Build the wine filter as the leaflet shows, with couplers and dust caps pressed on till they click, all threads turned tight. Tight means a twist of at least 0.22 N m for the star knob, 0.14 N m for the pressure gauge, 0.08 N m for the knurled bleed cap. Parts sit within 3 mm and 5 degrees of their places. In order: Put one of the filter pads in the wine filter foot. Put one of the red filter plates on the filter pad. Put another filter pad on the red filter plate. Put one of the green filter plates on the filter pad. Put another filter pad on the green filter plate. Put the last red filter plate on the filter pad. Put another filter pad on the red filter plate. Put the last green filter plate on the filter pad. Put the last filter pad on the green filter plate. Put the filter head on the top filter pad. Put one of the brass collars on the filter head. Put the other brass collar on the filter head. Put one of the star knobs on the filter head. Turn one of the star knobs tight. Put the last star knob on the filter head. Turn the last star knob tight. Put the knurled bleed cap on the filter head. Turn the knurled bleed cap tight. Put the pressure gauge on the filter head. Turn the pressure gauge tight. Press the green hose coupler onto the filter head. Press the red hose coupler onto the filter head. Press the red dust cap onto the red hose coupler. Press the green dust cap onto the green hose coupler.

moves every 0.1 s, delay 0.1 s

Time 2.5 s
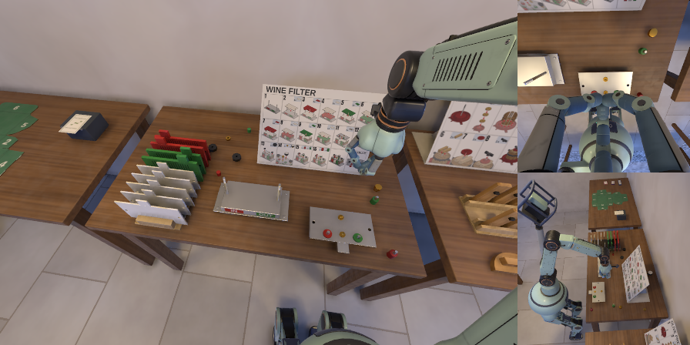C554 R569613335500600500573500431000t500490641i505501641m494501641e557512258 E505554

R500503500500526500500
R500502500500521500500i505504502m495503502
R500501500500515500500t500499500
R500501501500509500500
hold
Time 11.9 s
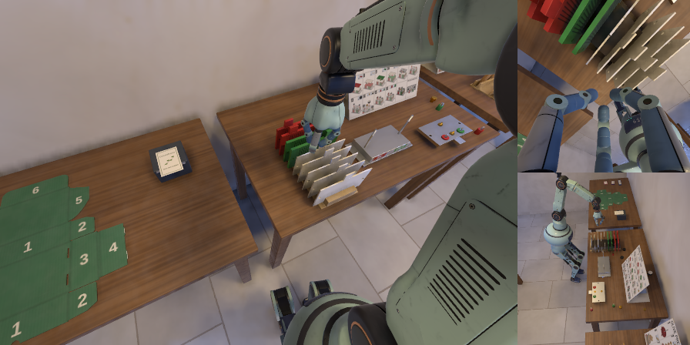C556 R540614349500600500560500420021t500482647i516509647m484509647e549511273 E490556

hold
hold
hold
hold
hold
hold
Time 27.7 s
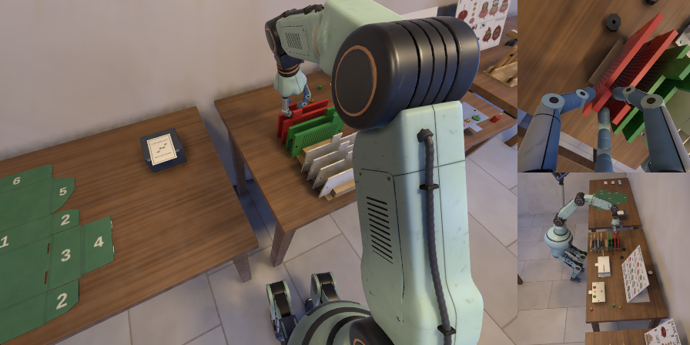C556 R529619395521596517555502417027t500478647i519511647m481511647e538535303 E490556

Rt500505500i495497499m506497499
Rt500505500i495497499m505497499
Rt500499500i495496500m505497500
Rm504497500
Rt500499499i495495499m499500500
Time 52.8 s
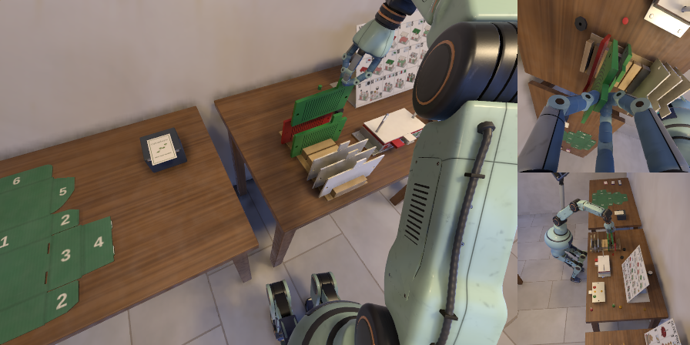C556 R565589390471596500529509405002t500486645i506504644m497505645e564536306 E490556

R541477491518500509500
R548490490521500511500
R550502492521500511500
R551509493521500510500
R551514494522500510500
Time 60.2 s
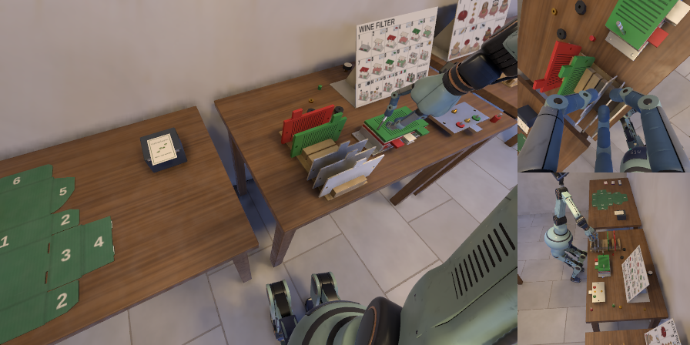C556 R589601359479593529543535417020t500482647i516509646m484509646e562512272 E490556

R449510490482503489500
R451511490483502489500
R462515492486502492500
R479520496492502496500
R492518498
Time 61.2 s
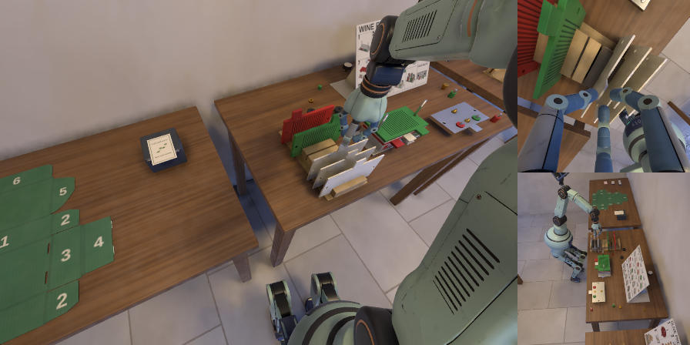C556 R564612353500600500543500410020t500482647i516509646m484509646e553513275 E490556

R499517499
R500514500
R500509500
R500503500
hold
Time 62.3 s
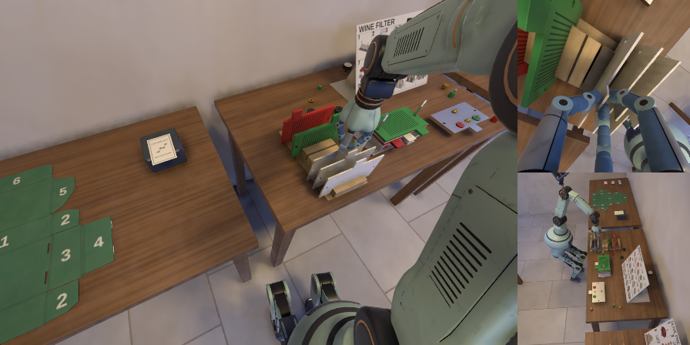C556 R564619353500600499543500410010t500488647i511507647m489507647e554514277 E490556

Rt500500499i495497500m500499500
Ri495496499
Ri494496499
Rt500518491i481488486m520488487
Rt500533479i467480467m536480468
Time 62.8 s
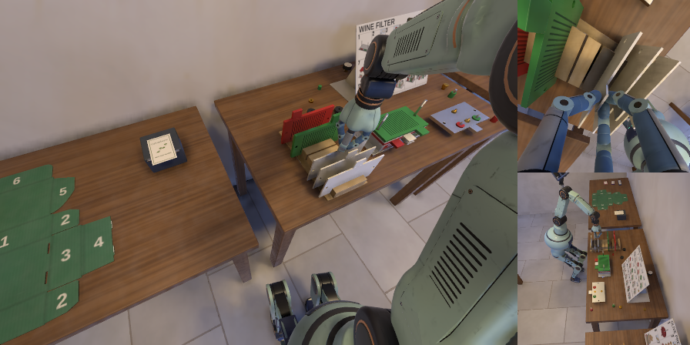C556 R564619353500600499543500410006t500487647i507505648m490506647e554514277 E490556

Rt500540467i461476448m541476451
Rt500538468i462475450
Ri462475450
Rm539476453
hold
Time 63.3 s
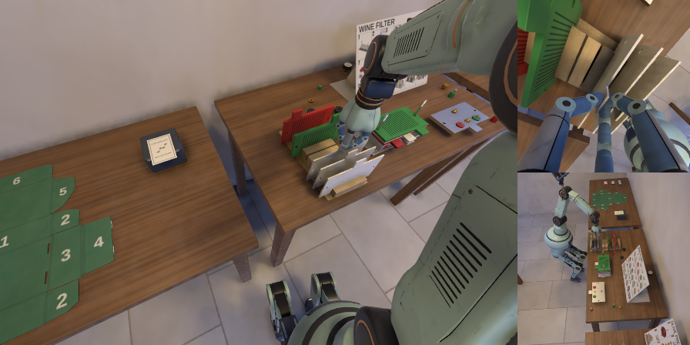C556 R564619353500600499543500410000t500492646i503505645m495505645e554514277 E490556

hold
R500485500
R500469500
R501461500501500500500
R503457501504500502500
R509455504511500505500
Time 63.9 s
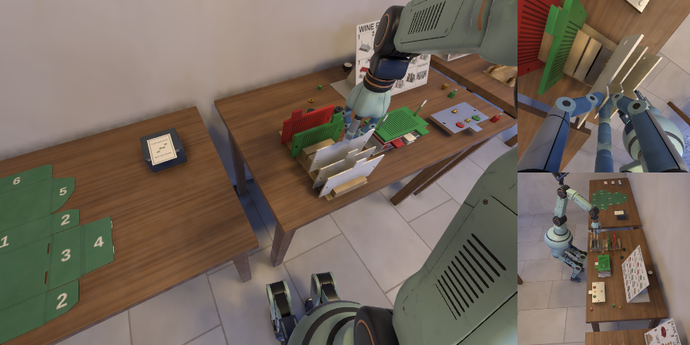C556 R564605353499600501543501410000t500492646i503505645m495505645e553512273 E490556

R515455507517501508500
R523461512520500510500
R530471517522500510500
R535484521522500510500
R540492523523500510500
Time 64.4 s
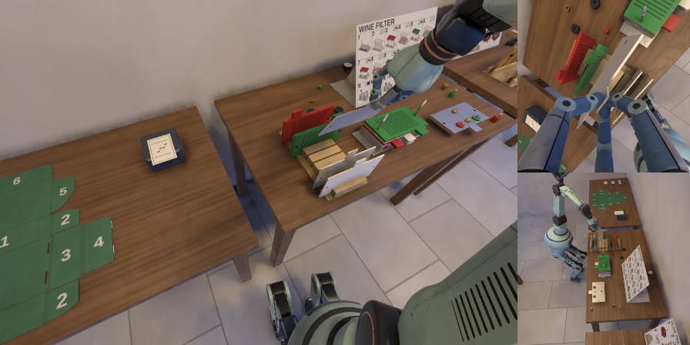C556 R575585360483592535539539417000t500492646i503505645m495505645e553508260 E490556

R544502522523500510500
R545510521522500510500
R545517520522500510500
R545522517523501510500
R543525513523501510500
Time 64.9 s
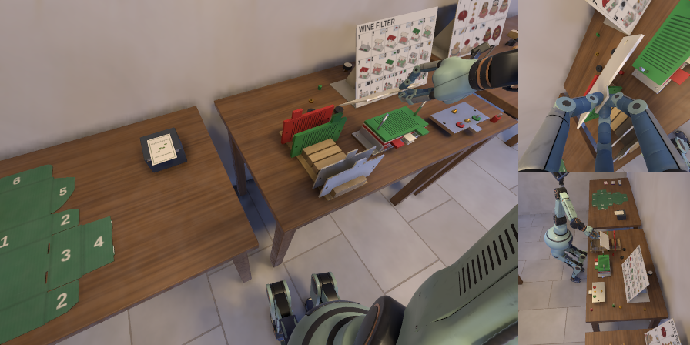C556 R599588373467565568528576441000t500492646i503505645m495505645e564512270 E490556

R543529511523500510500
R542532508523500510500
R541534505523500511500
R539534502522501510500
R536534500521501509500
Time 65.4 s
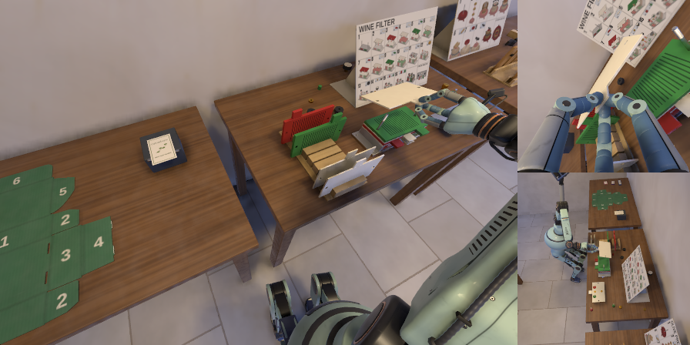C556 R622604378458524588510597478000t500492646i503505645m495505645e591528286 E490556

R530529501517500507500
R524522502511500505500
R513512501505500503500
hold
hold
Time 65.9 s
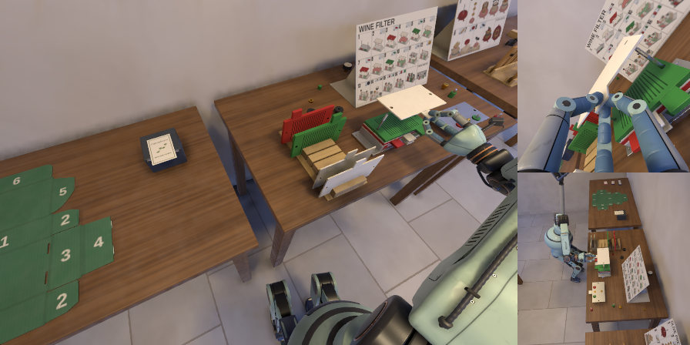C556 R635615379458500591500600499000t500492646i503505645m495505645e610550294 E490556

hold
hold
R500506501501500498500
R501513501501500497500
R501514501
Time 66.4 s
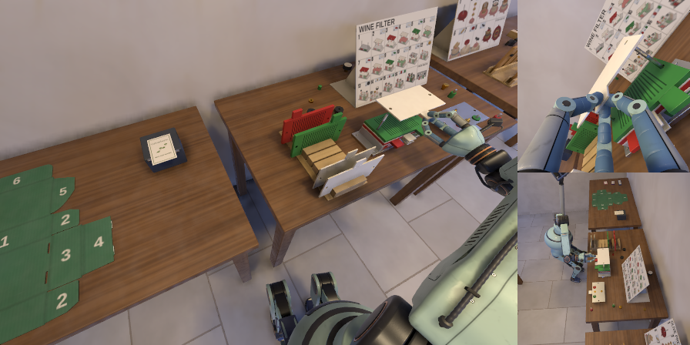C556 R635617379458500591502600500000t500492646i503505645m495505645e611551294 E490556

R500510500
R500508500
R500507500
R500505500
hold
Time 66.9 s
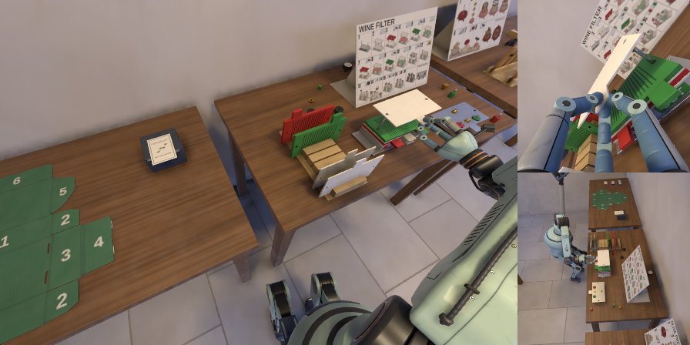C556 R635622379458501591502600500000t500492646i503505645m495505645e612554296 E490556

hold
hold
R500510500498500499500
R500520500497500499500
R500522500496500499500
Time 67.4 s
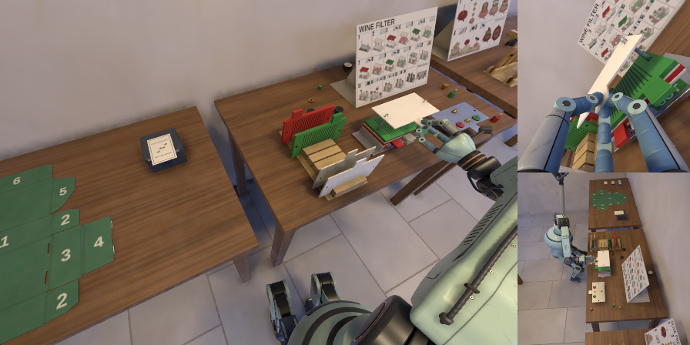C556 R635625379458503591503600498000t500492646i503505645m495505645e613555296 E490556

R500520500496500498500
R500516500495500498500t500536469
R500512500495500498500
R500506500
hold
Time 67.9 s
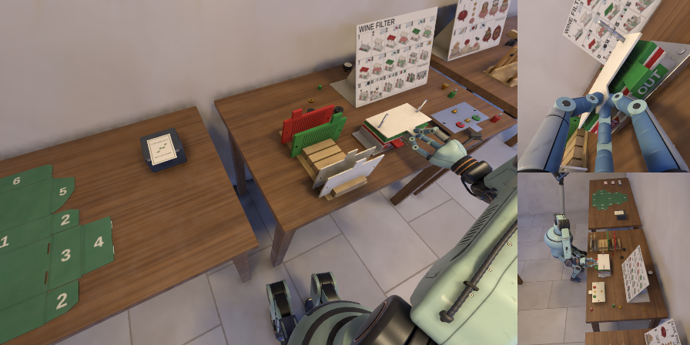C556 R635634379458511590506599491000t500492645i503505645m495505645e614559297 E490556

hold
hold
Rt500521487i476485479m524485480
Rt500499500i499500500m501500500
Rt500498500i502501500m499501500
Rt500496500i503501500m497501500
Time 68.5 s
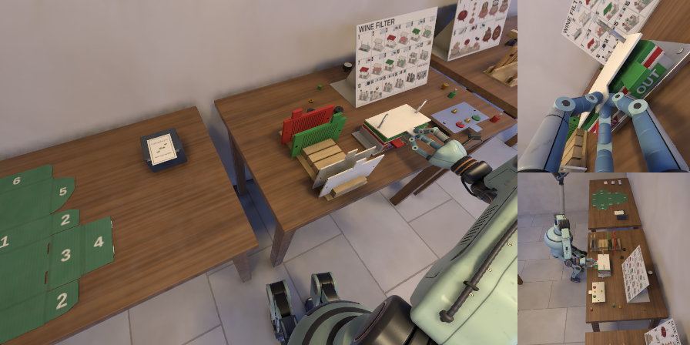C556 R635634379458511590506599491002t500490646i505506647m494506646e614559297 E490556

Ri502501499
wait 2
Rt500501500
R501501498
R503502493
R505502489500501501500
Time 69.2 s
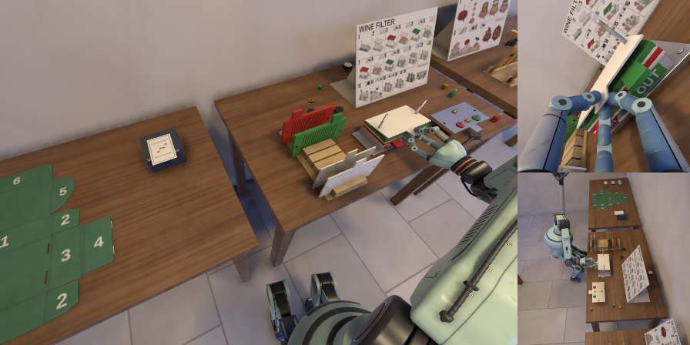C556 R635634379458511590506599491007t500488646i508507646m491507645e614559297 E490556

R505503488499501501500
R506501487499500501500t500491500i511505500m491504500
R508497484499499500500i511505501m490505501
R506483485495500497500t500492500i510504501m491504501
R500462493490501493500i505501501
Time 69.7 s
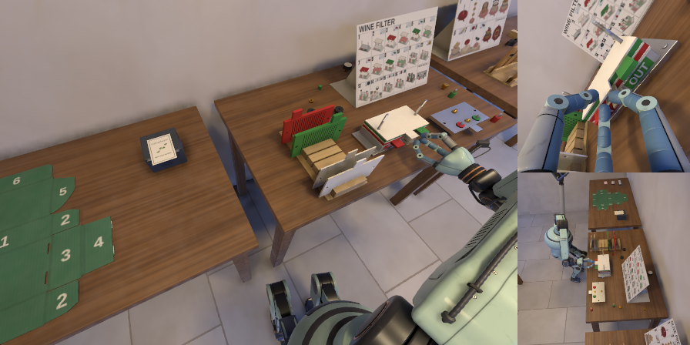C556 R639635371458512590505599490020t500481646i514510646m485509645e617558293 E490556

R488451500485501489500
R470454505483500487500t500499501
R456462508482500487500i501500500
R448470510483501488500m499500500
R445475510484501488500
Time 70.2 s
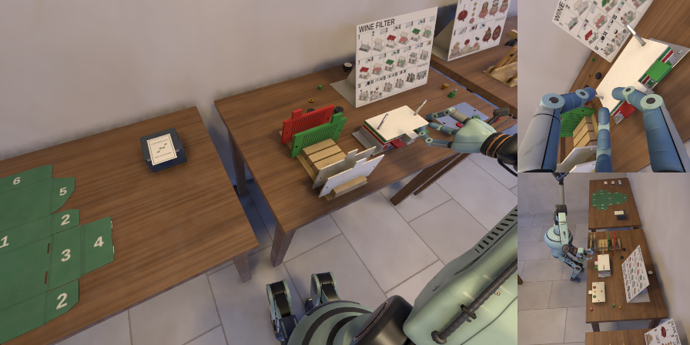C556 R628614371464542583523590464029t500477647i519511647m481511646e594530286 E490556

R445478509484500488500
R444479510484500488500
R444482510484500489500
R444485511484501489500
R443489511484501489500
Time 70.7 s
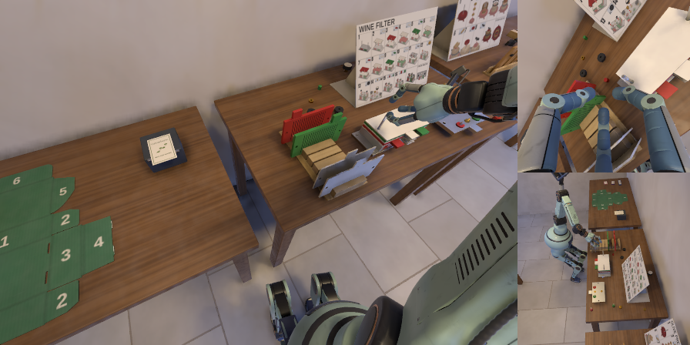C556 R598603376478572566541568440030t500477647i520511647m480511646e566514275 E490556

R442494511485501489500
R443498511486501489500
R445502510486500490500
R447506509486501491500
R448508510486501490500
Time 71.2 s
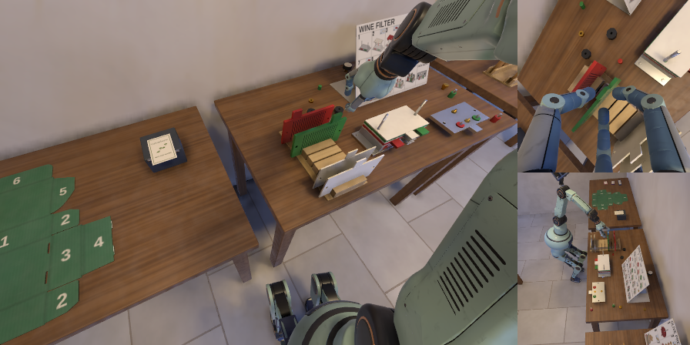C556 R566601381496590544552539424030t500477647i520511647m480511646e554513274 E490556

R447509510487501490500
R447510510487501491500
R451511509488501491500
R462514507490501493500
R478520504494500496500
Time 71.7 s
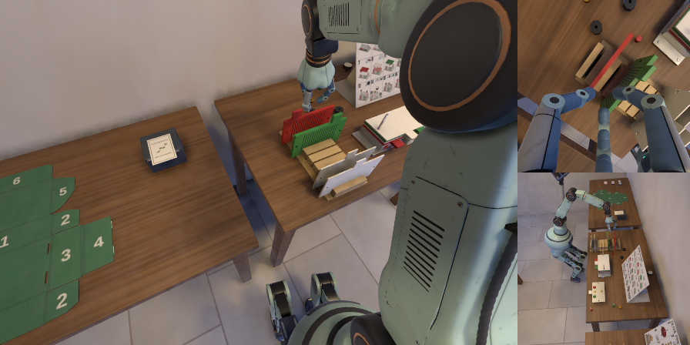C556 R538606385515597520555509417030t500477647i520511647m480511646e544522290 E490556

R492518502
R498509500
hold
hold
hold
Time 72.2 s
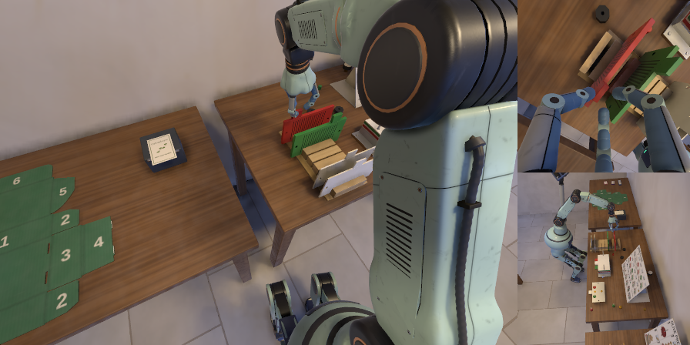C556 R532613386518597515555502417030t500477647i520511647m480511646e541527296 E490556

R501507501
R502514502
R501515501
R501513500
R500508500
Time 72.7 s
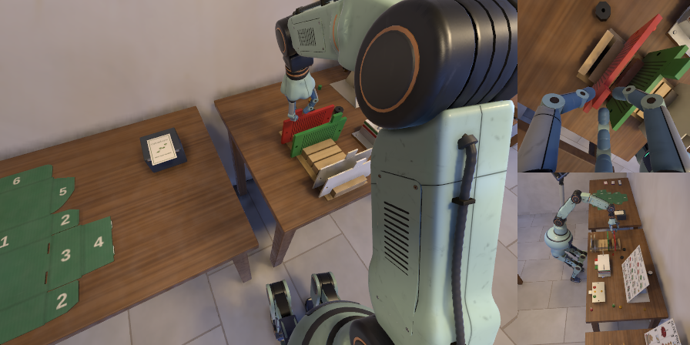C556 R533618387518597515555503417030t500477647i520511647m480511646e541528297 E490556

hold
R500500500
Rt500506500i495497500m504498501
hold
Rt500506500i495497500m504498500
Rt500506500i495497500m505497500
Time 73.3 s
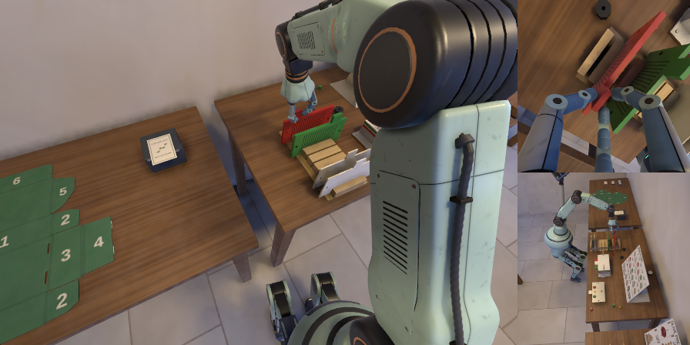C556 R533619387518597515555503417023t500482647i517510647m482510647e541529297 E490556

Rt500501500i495497500m505497500
Rt500500499i494496499m505497499
Ri494495499m506497499
Ri494495499m505497500
Ri494495499
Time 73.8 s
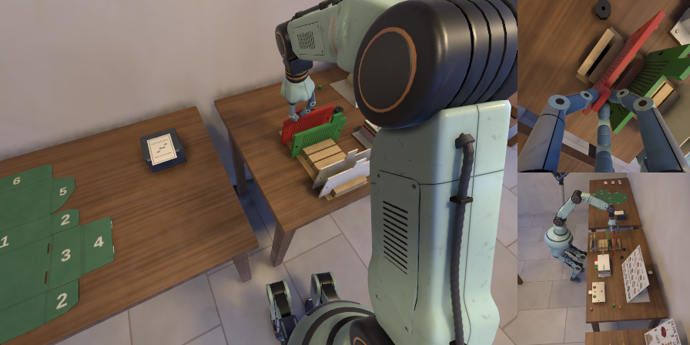C556 R533619387518597515555503417013t500482647i511508648m489506647e541529297 E490556

Ri494495499m504497500
Ri496497498
Rt500517492i480487485m519489486
Rt500532480i466479465m534481466
Rt500540469i459475447m541477448
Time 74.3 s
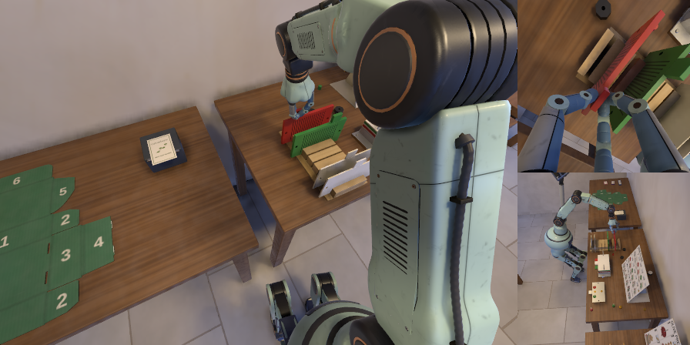C556 R533619387518597515555503417004t500483647i505505646m494503646e541529297 E490556

Ri461475449
hold
Ri461475450
Rt500537471
hold
R500497500
R500484501
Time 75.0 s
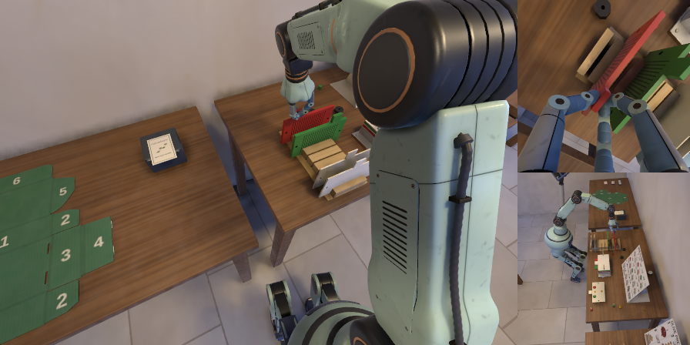C556 R533619387518597515555502417003t500485646i504505645m495504646e540529298 E490556

R501470501502500500500
R507464499505500502500
R517463497510500504500
R533473495516501506500
R546483494520500508500
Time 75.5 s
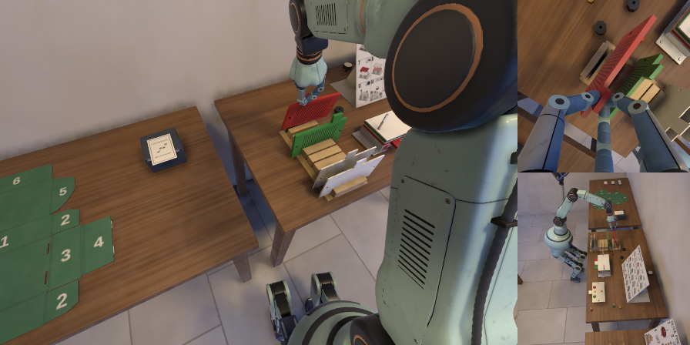C556 R538603386514596525555513417002t500486645i503505645m494504646e544522290 E490556

R553488494521500509500t500536472
R552489495520500509500
R548490496519500508500
R544491496517501506500
R539492496514501505500
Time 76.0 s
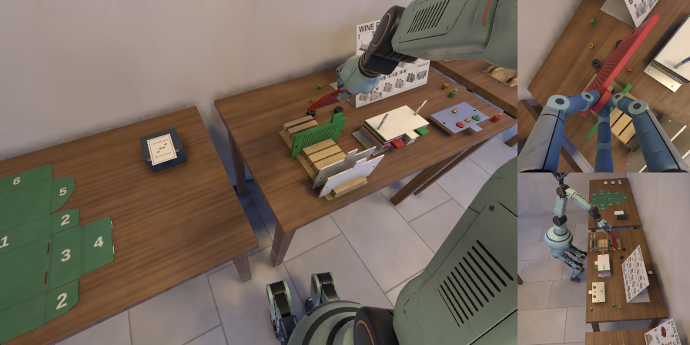C556 R565597385499581558549551429002t500486645i503505645m494504646e553511270 E490556

R534494497512500504500
R531496497511500504500
R531496497512500504500
R534496496514500505500
R539498494516500506500
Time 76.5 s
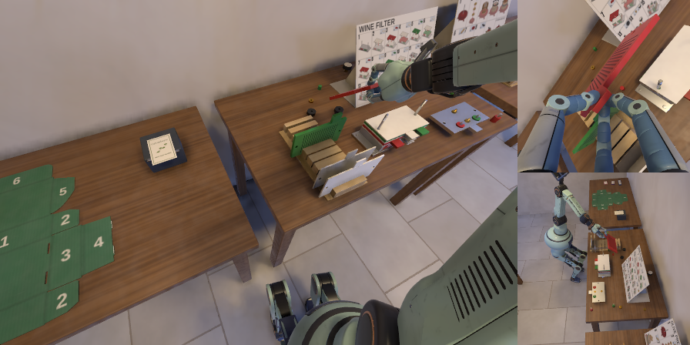C556 R584594383493566575542570443002t500486645i503505645m494504646e556510267 E490556

R545502493519500508500
R549506491523500509500
R549512490525501509500
R546518488525501509500
R538524487524500509500
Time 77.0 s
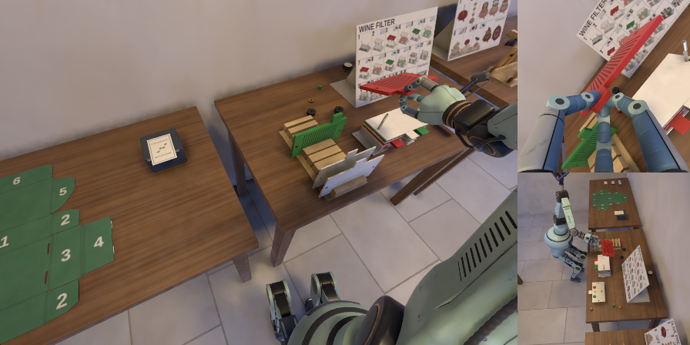C556 R609597379485530594528593475002t500486645i503506645m494504646e569515276 E490556

R531528487522500509500
R522527489518501507500
R514524491514500505500
R506514495508500503500
hold
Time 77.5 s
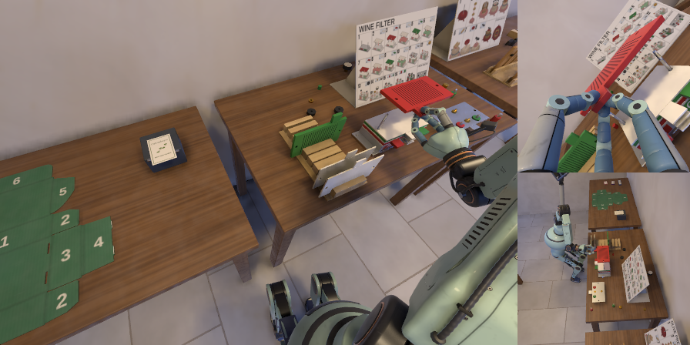C556 R622610373484497599515599506002t500486645i503506645m494504646e594534291 E490556

hold
hold
hold
R501510500500499499500
R501520500499498497500
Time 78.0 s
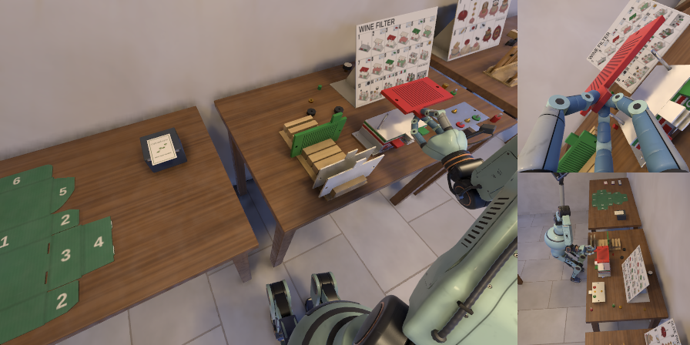C556 R622610373484496599515599506002t500486645i503506645m494504646e595535292 E490556

R501521500
R500517499500499499500
R500512499
R500509500
R500507501
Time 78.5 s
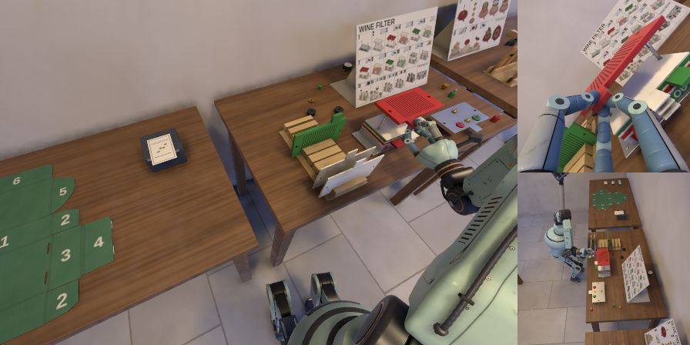C556 R623620373482498598518598505002t500486645i503506645m494504646e600542295 E490556

R500507500
hold
hold
hold
R500511500499500499500
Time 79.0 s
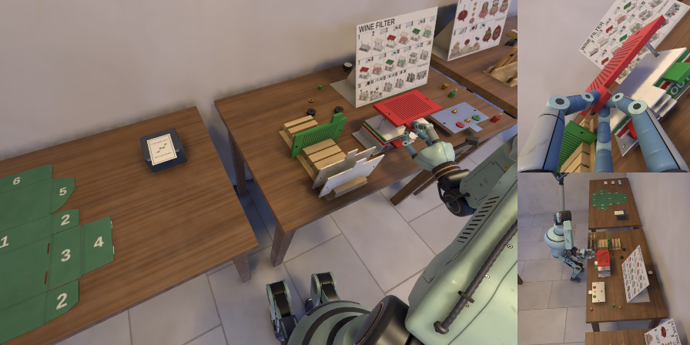C556 R622622373482498598518598505002t500486645i503506645m494504646e601544296 E490556

R500521500498501499500
R500523500498501499500
R500520500498500499500
R500516499498500499500
R500511499498500499500
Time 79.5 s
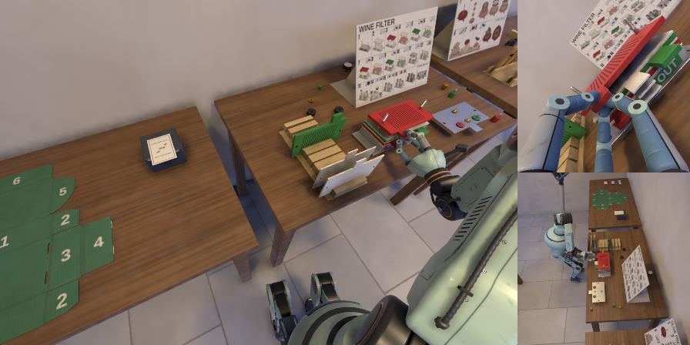C556 R622632373483502598519598501002t500486645i503506645m494504646e604549299 E490556

R500505500499500499500
hold
hold
R500500500t500529481i468478466m535480465
Rt500511495i487491491m514492491
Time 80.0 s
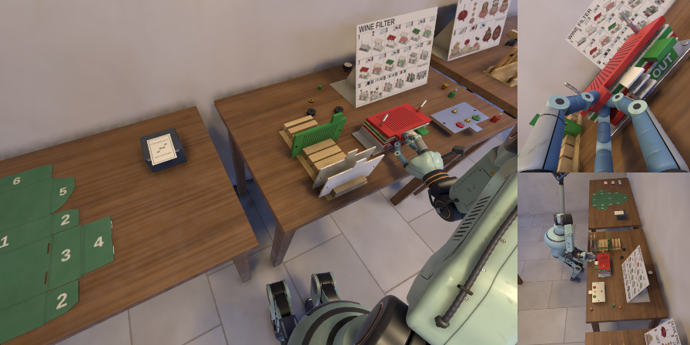C556 R622635373483504598520598500002t500486645i503506645m494504646e604551300 E490556

Rt500499500i501500500m499500500
Rt500497500i503501500m498501500
Rt500496499i503502499m497502499
Rt500498499i502501499
hold
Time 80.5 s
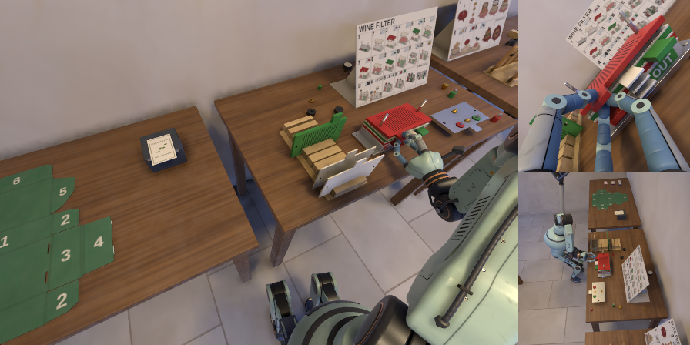C556 R622635373483504598520598500011t500481645i506508645m491506646e605551300 E490556

Rt500502500
R501500499500500501500t500505500i501499500
R503501495499500505500
R504501491498501508500i501499500
R505501488498501510500
R505501487498500510500i501498500m500499500
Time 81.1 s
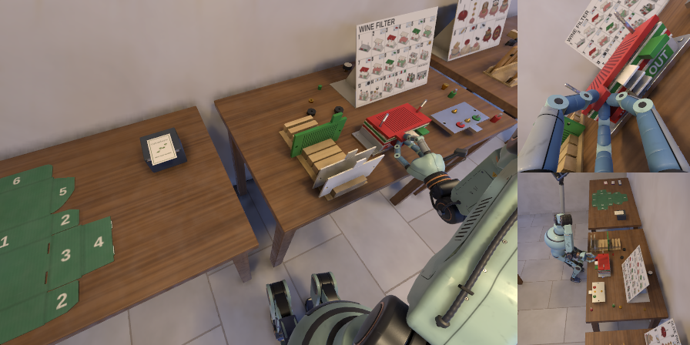C556 R624635371483504599514599498011t500484646i507509645m489507646e606551299 E490556

R507499485498500508500i501499500
R508492484497500504500
R504472489490498499500t500499500i506503500m496502500
R498453495483497496500t500498501i507502501m495503501
R486449495478497493500t500497501
